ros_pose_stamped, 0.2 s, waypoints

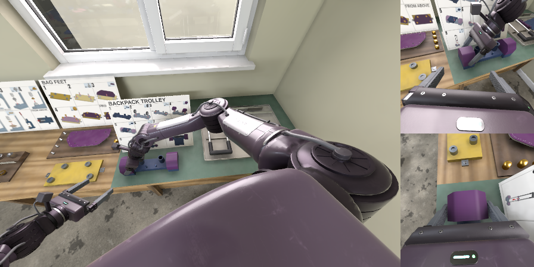R 547 148 48, 23 53 -81, 91 -41 -1, 88. L 449 255 142, 55 -61 -56, -74 -67 0, 110. Base. Head -30 54. Camera 119 -34 710, 50 -30 -81, -50 -87 0
right_pose: {position: {x: 0.5466, y: 0.1480, z: 0.0481}, orientation: {x: -0.799, y: -0.517, z: -0.255, w: 0.169}}
right_gripper: {position: 0.0882}
left_pose: {position: {x: 0.4490, y: 0.2549, z: 0.1415}, orientation: {x: 0.808, y: -0.360, z: 0.426, w: 0.189}}
left_gripper: {position: 0.1100}
base: {forward: 0.0000, left: 0.0000, turn_left: 0.000}
head: {pan: -0.525, tilt: 0.944}

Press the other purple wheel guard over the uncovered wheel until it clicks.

right_pose: {position: {x: 0.5464, y: 0.1480, z: 0.0490}, orientation: {x: -0.801, y: -0.518, z: -0.249, w: 0.167}}
right_gripper: {position: 0.1002}
left_pose: {position: {x: 0.4488, y: 0.2543, z: 0.1416}, orientation: {x: 0.808, y: -0.361, z: 0.426, w: 0.189}}
base: {forward: 0.0000, left: -0.0004, turn_left: 0.000}
head: {pan: -0.523, tilt: 0.944}
